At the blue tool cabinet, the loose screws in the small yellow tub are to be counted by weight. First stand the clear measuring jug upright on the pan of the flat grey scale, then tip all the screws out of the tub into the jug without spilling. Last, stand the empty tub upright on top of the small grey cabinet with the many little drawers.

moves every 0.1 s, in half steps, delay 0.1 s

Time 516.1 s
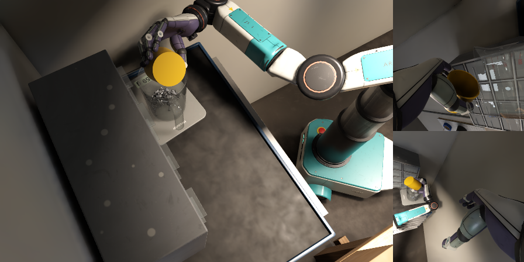C566 R553574409500600500404500527093t515490622i521603619m504605623r487605619l472601598e618564465 L479659360491511401589545497070t517499623i521414623m504415623r488417619l472422607e568663353

hold
hold
L503490496509500504500
L505480493516500509500
L506472490524500514500
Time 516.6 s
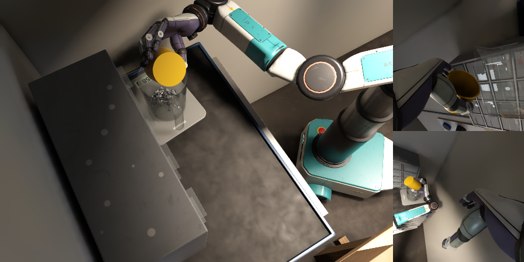C566 R553574409500600500404500527093t515490622i521603619m504605623r487605619l472601598e618564465 L479658359491514401589546498070t517499623i521414623m504415623r488417619l472422607e568663352

L508468489529500516500
L508466486532500517500
L509466484530498518500
L511468483530498518500
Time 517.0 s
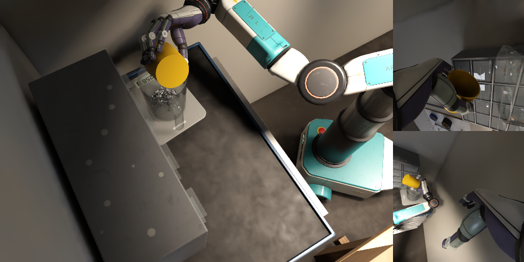C566 R553574409500600500404500527093t515490622i521603619m504605623r487605619l472601598e618564465 L480653357488533406583556509070t517499623i521414623m504415623r488417619l472422607e567662350

L513468482531500519500
L515470478531498519500
L516470475530498518500
L516470475529498519500
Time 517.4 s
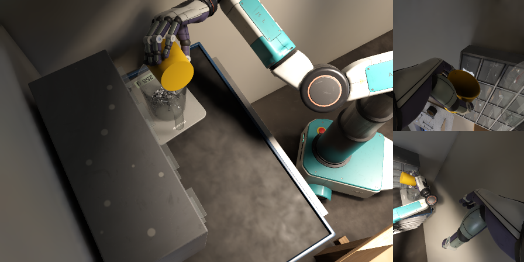C566 R553574409500600500404500527093t515490622i521603619m504605623r487605619l472601598e618564465 L483647353483553417574563525070t517499623i521414623m504415623r488417619l472422607e567662346

L516470475531498519500
L515472473531498519500
L515472473529498520500e503498476
L515472473529498519500
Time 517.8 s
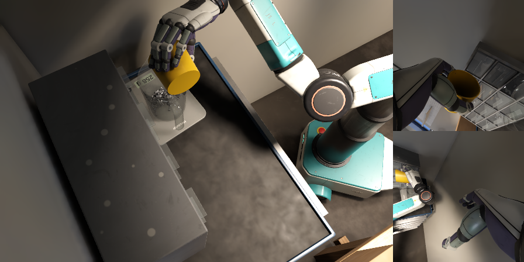C566 R553574409500600500404500527093t515490622i521603619m504605623r487605619l472601598e618564465 L486641348475568431564565541070t517499623i521414623m504415623r488417619l472422607e568662342

L512470473530500518500
L510472472531500519500
L509472470531498519500
L507474467530498518500
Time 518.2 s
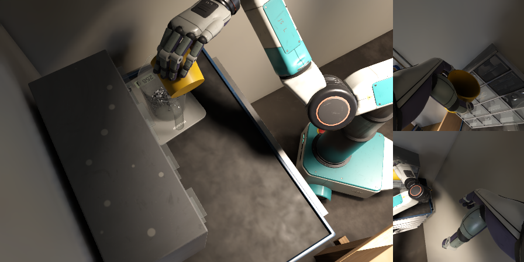C566 R553574409500600500404500527093t515490622i521603619m504605623r487605619l472601598e618564464 L488635342464578449554562556070t517499623i521414623m504415623r488417619l472422607e569663337

L504472466530498518500
L501472465531498519500
L499474464529498520500
L496474463529498520500
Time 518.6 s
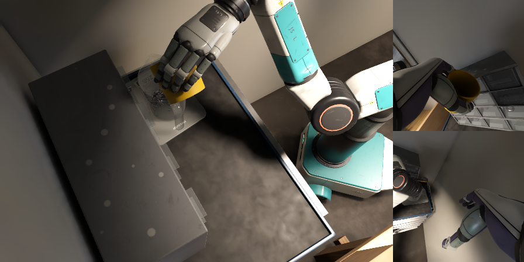C566 R553574409500600500404500527093t515490622i521603619m504605623r487605619l472601598e618564464 L488629336453582468545554572070t517499623i521414623m504415623r488417619l472422607e570663335

L495474462531500519500
L492474461531500519500
L492476461530498518500
L492476461529498519500
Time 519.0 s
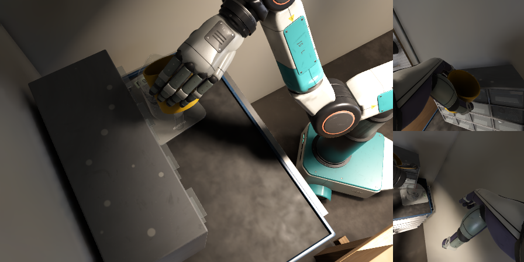C566 R553574409500600500404500527093t515490622i521603619m504605623r487605619l472601598e618564464 L486624328441579487537541583070t517499623i521414623m504415623r488417619l472422607e570663334

L489476460529498520500
L487478459531498519500
L481480458531498519500e497490495
L464488456529498519500e496486493
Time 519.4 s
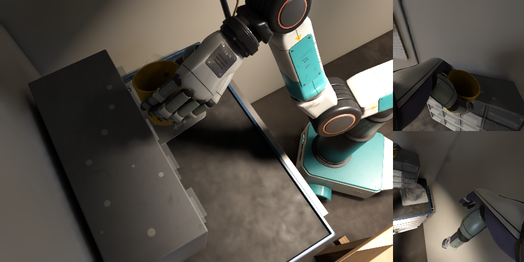C566 R553574409500600500404500527093t515490622i521603619m504605623r487605619l472601598e618564464 L483619319430571504531525592070t517499623i521414623m504415623r488417619l472422607e569661334

L446496452528500517500
L432504451526500518500
L426512454522498515500
L436522462517498511500
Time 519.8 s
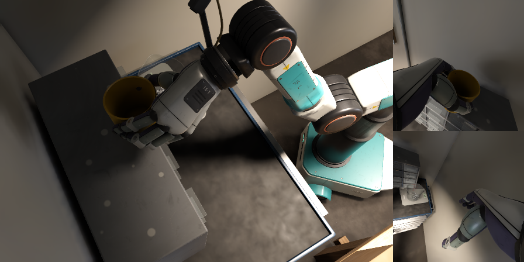C566 R553574409500600500404500527093t515490622i521603619m504605623r487605619l472601598e618564465 L472617309421558519528508596070t517499623i521414623m504415623r488417619l472422607e568657333

L452528472512498509500
L475532484506498506500
L494530494
L500518500500500500500
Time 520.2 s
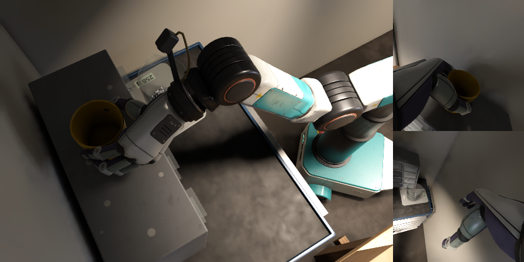C566 R553574409500600500404500527093t515490622i521603619m504605623r487605619l472601598e618564465 L461623303417551523527500596070t517499623i521414623m504415623r488417619l472422607e567654333

L501504502
hold
hold
hold
hold
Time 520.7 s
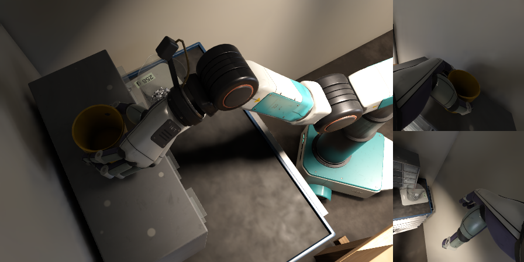C566 R553574409500600500404500527093t515490622i521603619m504605623r487605619l472601598e618564465 L461625303417551523527500596070t517499623i521414623m504415623r488417619l472422607e568656333

Lt500484499i500508500m500507499r500502500
L500498500t501500500i499500500m500501500r500501500
Lt500501500i500499500m500499500r500499500l500499500
hold
L503498501t499500500i501500500m500499500r500498500l500498500
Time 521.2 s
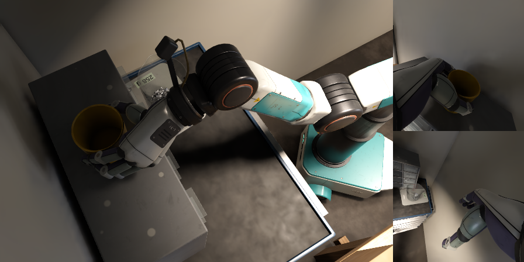C566 R553574409500600500404500527093t515490622i521603619m504605623r487605619l472601598e618564465 L460625303417551523527500596074t518501623i521411622m504414623r488417619l472421607e567656333

Lt499501500m500499500l500498500
Lt499504499i500496499m500495500r500495500l500495499
Lt498504499i500492499m500491500r500489500l501493498
Lt498505499i500491498m500489500r500488500l501492497
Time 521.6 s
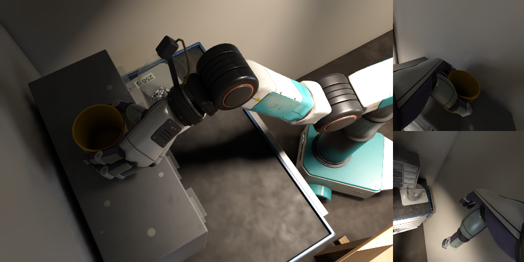C566 R553574409500600500404500527093t515490622i521603619m504605623r487605619l472601598e618564465 L461625303417551523527500596079t517504623i521409622m504410623r488413619l472417606e568656333

L503498498t499505499i500491498m500489499r500487500l500488496
L522494495t499505500i500493498m500490500r500492501l499487494
L542490488m500493500
L555484483t500501500r500498500l500493496
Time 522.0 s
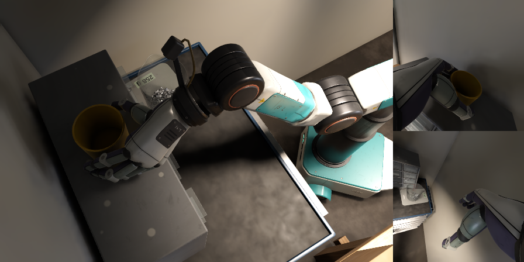C566 R553574409500600500404500527093t515490622i521603619m504605623r487605619l472601598e618564465 L464625302417551523527500596093t515510622i521398619m504397623r488398620l472403601e568657333

L563482481r500497499l500497498
L569478480
L575474479e517516472
L577470478
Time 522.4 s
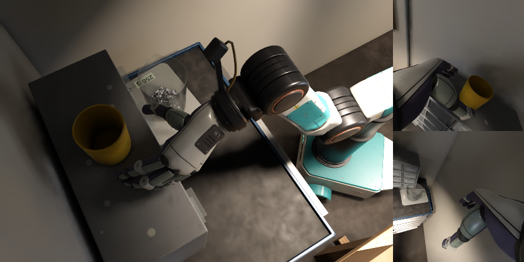C566 R553574409500600500404500527093t515490622i521603619m504605623r487605619l472601598e618564464 L478620298417550523527500596093t515510622i521397619m504395623r488395619l472399598e571662329

L574470477
L559476483
L542482488
L522490495
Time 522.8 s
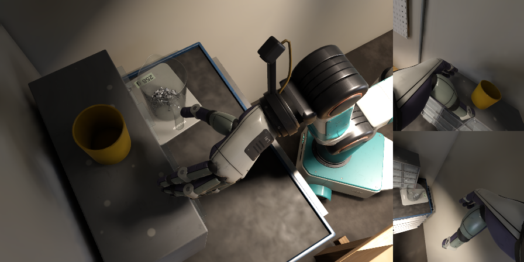C566 R553574409500600500404500527093t515490622i521603619m504605623r487605619l472601598e618564465 L493615294417550523527500596093t515510622i521397619m504395623r488395619l472398598e574664324

hold
L500500500
hold
hold
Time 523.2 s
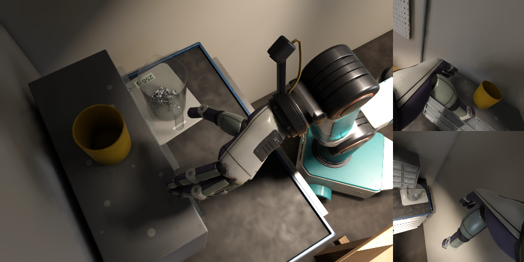C566 R553574409500600500404500527093t515490622i521603619m504605623r487605619l472601598e618564465 L494614293417551523527500596093t515510622i521397619m504395623r488395619l472398598e574664323

hold
hold
hold
hold
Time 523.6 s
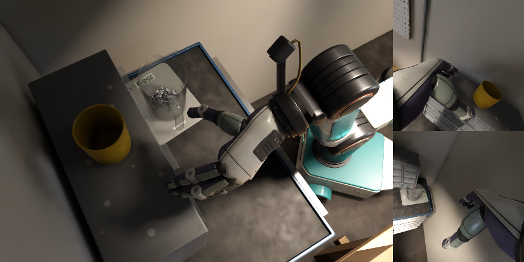C566 R553574409500600500404500527093t515490622i521603619m504605623r487605619l472601598e618564465 L494614293417551523527500596093t515510622i521397619m504395623r488395619l472398598e574664323

hold
hold
hold
hold
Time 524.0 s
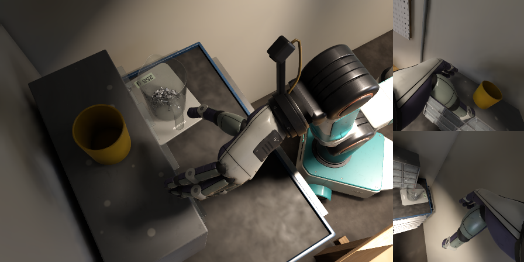C566 R553574409500600500404500527093t515490622i521603619m504605623r487605619l472601598e618564465 L494614293417551523527500596093t515510622i521397619m504395623r488395619l472398598e574664323

done
